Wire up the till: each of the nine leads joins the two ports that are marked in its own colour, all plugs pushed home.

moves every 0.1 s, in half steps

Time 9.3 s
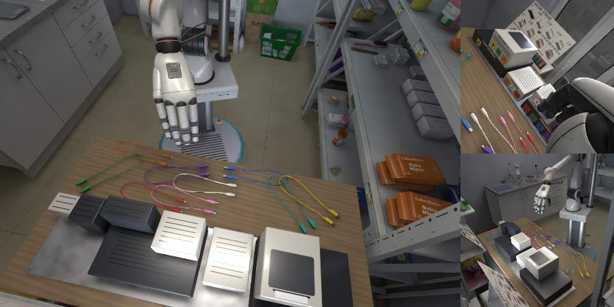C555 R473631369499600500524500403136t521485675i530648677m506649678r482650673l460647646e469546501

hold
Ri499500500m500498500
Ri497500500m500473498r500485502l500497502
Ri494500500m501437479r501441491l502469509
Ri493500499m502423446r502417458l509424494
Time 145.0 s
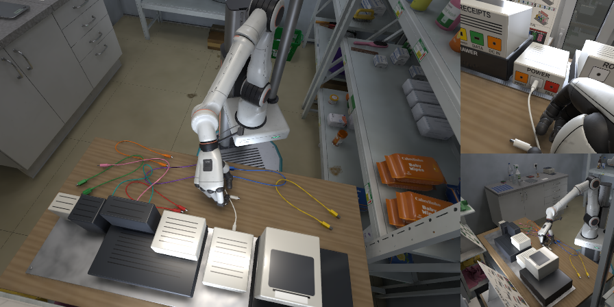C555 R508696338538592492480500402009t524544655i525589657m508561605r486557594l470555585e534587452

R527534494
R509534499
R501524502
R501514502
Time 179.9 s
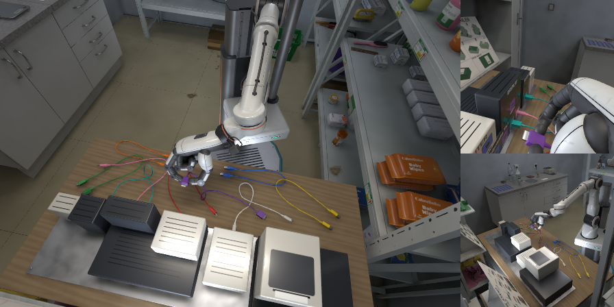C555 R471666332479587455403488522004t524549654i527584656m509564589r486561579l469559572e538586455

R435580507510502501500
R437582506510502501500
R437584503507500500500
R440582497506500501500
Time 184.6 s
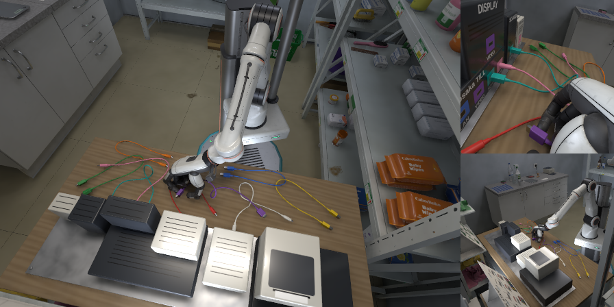C555 R465703338488592463405500531017t525540655i524593656m509563596r486559584l469557577e532589438

Rm500499508r500496506l500499504
Rm500499507r500498505l501500502
Rm500500503l501500502
Rm500500502l501500502
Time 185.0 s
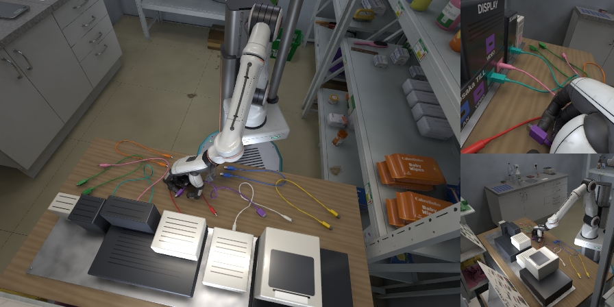C555 R465703338488592463405500531016t525540655i524593656m509562604r486556591l469556581e532589438

Rr500501502l500500503
R501476502
R501434502
R501402502
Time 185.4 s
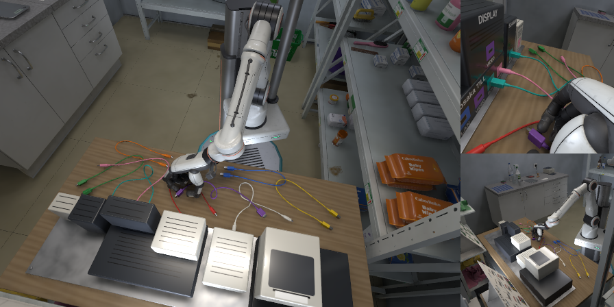C555 R465697339487592463405500532016t525540655i524593656m509562605r486557593l469556584e533588442

R501396502
R501420502
R500458500
hold
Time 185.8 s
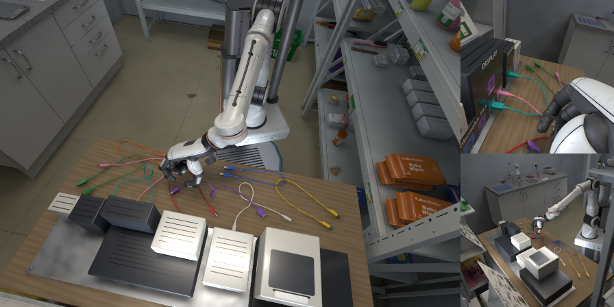C555 R465681339487592463405500532016t525540655i524593656m509562605r486557593l469556584e535587449

hold
hold
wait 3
R501502502
hold
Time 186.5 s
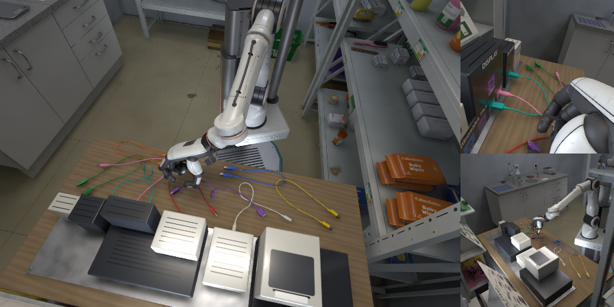C555 R465681339487592463405500532016t525540655i524593656m509562605r486557593l469556584e535587449

R500500500
hold
Ri500500501
Rt500496505i499505508
Rt500482517i497522519
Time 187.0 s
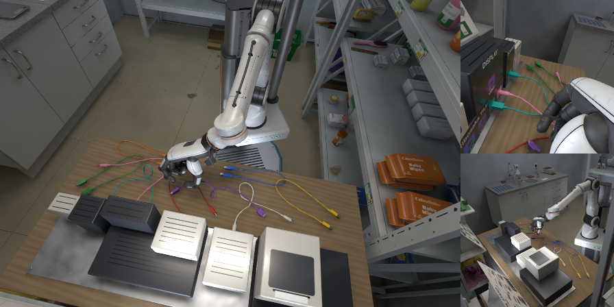C555 R465681339487592463405500532018t525539656i524595659m509562605r486557593l469556584e535587448

Rt500463522i496542520
Rt500456515i499541511
Rt497464503i501529500
hold
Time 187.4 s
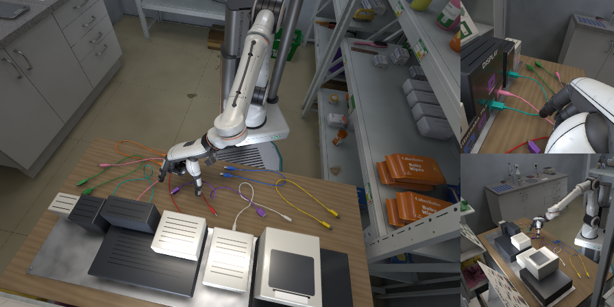C555 R465681338487592463405500532090t524492677i521644678m509562606r486557593l469556584e535587448

Rt497492498
Rt499497499
hold
hold
hold
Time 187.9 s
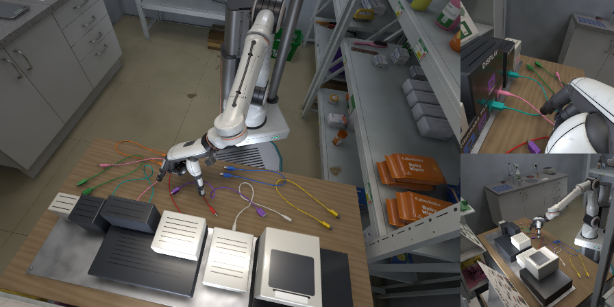C555 R465681339487592463405500532099t522484675i522647677m509562606r486557593l469556584e535587448

R509506511497508499500t500507502i500497501
R519512521494516502500t500512501i500492501
R523518528493522504500t500513501i500488501
R523518528493526504500t500511500i500488500
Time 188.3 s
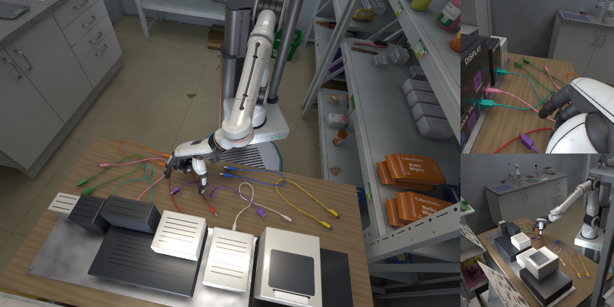C555 R469684343481590461410499544080t522497677i522636678m509562606r486557593l469556584e536587449

R525520527491528504500t500511500i500489500
R528520527492528503500t500512500i500488500
R523518523494522502500t500512500i500488500
R517514518497514502500t500511500i500489500
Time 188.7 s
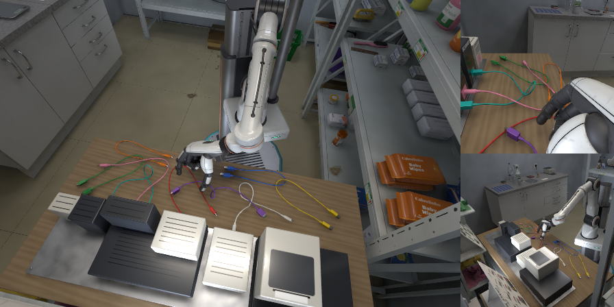C555 R473688348471587460419500559058t522512677i522620678m509562606r486557593l469556584e537587448

R508510512t500510500i500488500
R503502505500502500500t500509500i500488500
Rt500509500i500488500
R500498500t500509500i500488500
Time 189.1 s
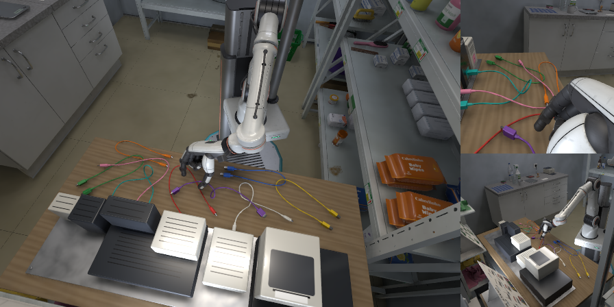C555 R474689349470587460420500561039t522523677i522605678m509562606r486557593l469556584e537587448

Rt500510500i500488500
Rt500510500i500488500
Rt500511500i500489500
Rt500511500i500494500
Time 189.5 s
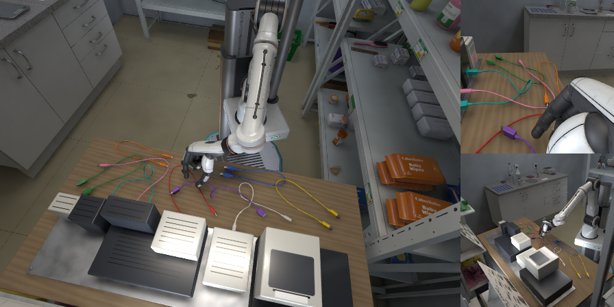C555 R474689349470587461420500561019t522536677i522591678m509562606r486557593l469556584e537587448

Rt499507500i499498500
Rt500508498i501489497m500500498r500500499l501500499
Rt500501500i500498500m499500500r500500501l501499501
Rt500501500i500498500
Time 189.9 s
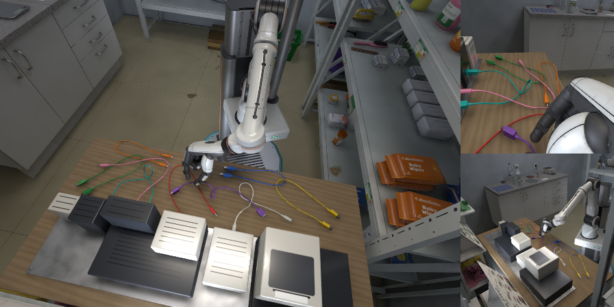C555 R474689349470587461420500561009t522543676i522585678m509562605r486557594l470555584e537587448

Rt501512497i502491497m500500498r500501498l500500498
Rt500502500i500502500m500500501r499500500l500501500
R500500500500504500500i499505501m500500501
R498500497499512498500r500500501l500500501
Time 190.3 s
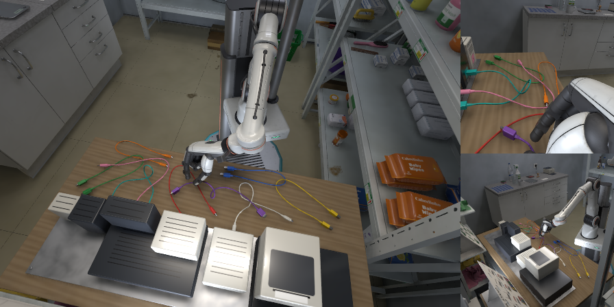C555 R474689349470587461421500561006t522547676i523585677m509562606r486557594l470556584e537587447

R497500492501518497500
R496500491502526499500
R495500489500530500500
R495500489500532500500
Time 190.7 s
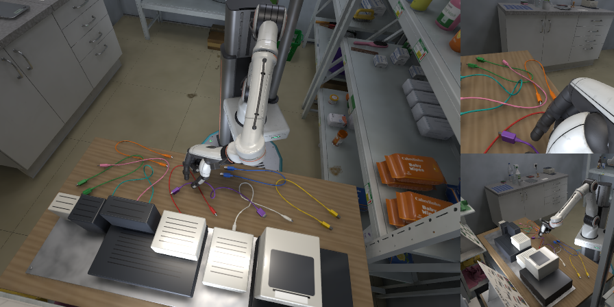C555 R473689347463587468436501577009t521545676i522587678m509562606r486557594l469556584e535589438

R495500489500530500500
R496500491500522500500
R497500495500514500500
R499500498500506500500
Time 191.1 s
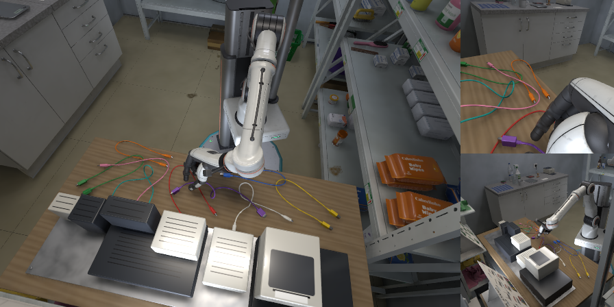C555 R472689345459587474448501585009t521545676i522587678m509562606r486557594l469556584e534592429

hold
hold
hold
hold
R479500497502498496500
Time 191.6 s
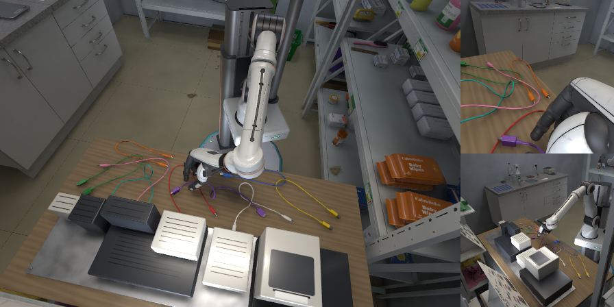C555 R471689345459588474448501585009t521545676i522587678m509562606r486557594l469556584e534592429

R458502492504498495500
R443510487504498492500
R446518488506496491500
R463528491504496492500
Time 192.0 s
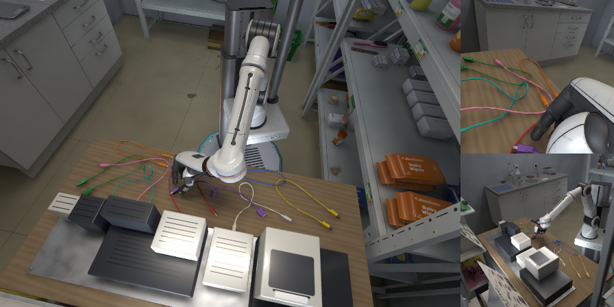C555 R460693343465591477446500584009t521545676i522587678m509562606r486557594l469556584e530594424

R486532497504496495500
R498524501
R501512502i500501500
R501504502
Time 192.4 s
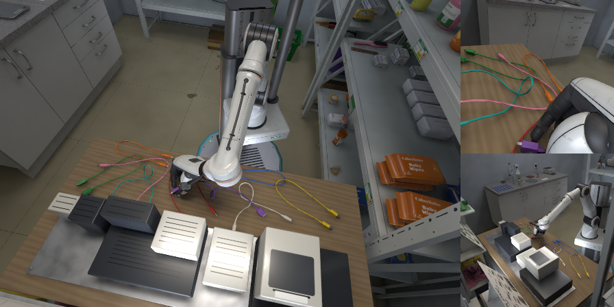C555 R460697343467592478445500583009t521545676i522587678m509562606r486557594l469556584e528595421

R503502501
hold
hold
hold
R499498503
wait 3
Rt500505500i501496500
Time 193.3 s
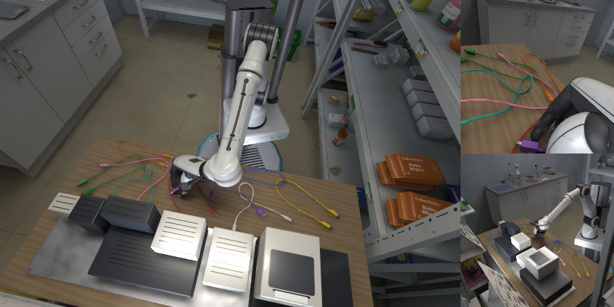C555 R460698343467592478445500583009t521545676i522587678m509562606r486557594l469556584e528595421

hold
hold
Rt500504500i500496500
Rt499504500
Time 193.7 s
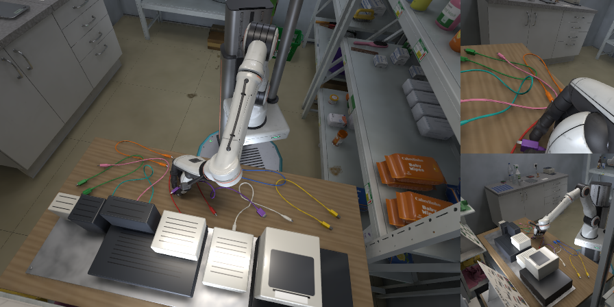C555 R460698343467592478445500583001t522550676i523583678m509562606r486557594l469556584e528595421

Rt500504500i500496500
Rt500502499i499498499
R501498502t501507497i501493497m500500496r500500497l501500498
Rt502513495i502487495m500499495r500500496l501501496
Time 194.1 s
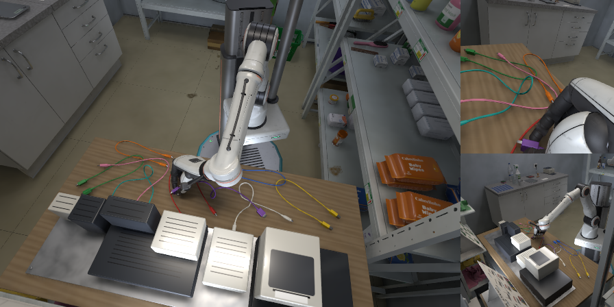C555 R460698343467592478445500583000t521551676i523581678m509562605r486557593l470556584e528595421

Rt501514496m500500495r500500496
Ri502488496m500500495r500500496l501501496
Rt501513496m500500496r500500496l501501497
Rm500500496r500501496l500501497
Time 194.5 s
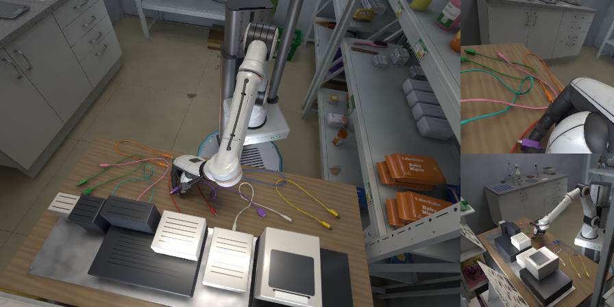C555 R460698343467592478445500583000t522553676i523580677m509562598r486557587l470557579e528595421

Rm500500496r500501496l500501497
hold
R500484500m500500496r499501496l500501497
R500458500m500500496l500501497
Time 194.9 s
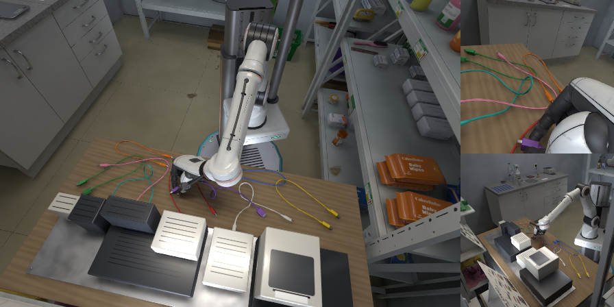C555 R460697342467592478445500583000t522553676i523581678m509562594r486558583l470558575e528595422

R501438502
R499436503m500501497r500502498l500500498
R499450503
R501476502
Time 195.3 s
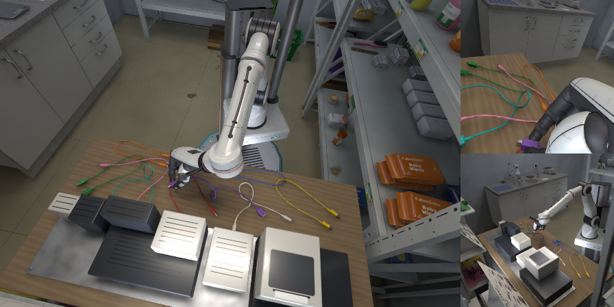C555 R460684343467592478445500583000t522553676i523581678m509564590r486560580l469559572e530593426

R501494502
R500500500500500500500
hold
R501498502
R506498501 B499498500
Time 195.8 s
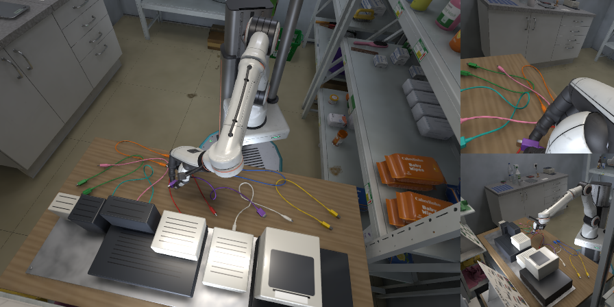C555 R460684342467592478445500583000t522553676i523581678m509564590r486560580l469559572e530593426

R511498502 B499495500
R514500503 B498493500
R517500501 B498491500
R522498500 B497489500
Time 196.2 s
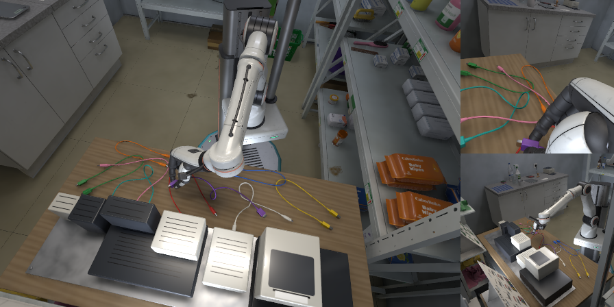C555 R460684343467592478445500583000t522553676i523581678m509564590r486560580l469559572e528593427

R524498501 B497488500
R527498501 B496487500
R530498502 B496486500
R532500501 B496485500
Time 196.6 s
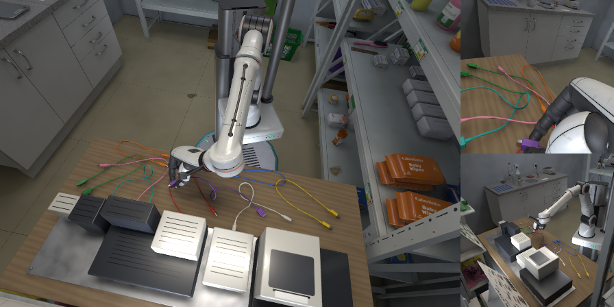C555 R460683342467592478445500583000t522553676i523581678m509564590r486560580l469559572e523593427

R532500501 B496485500
R529500500 B496485500
R529498500 B496486500
R527498501 B496487500
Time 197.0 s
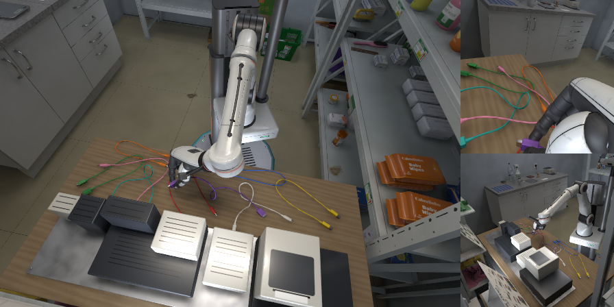C555 R460684342467592478445500583000t522553676i523581678m509564590r486560580l469559572e519592428

R526498502 B496488500
R520498501 B497490500
R514500500 B498492500
R513498501 B499494500
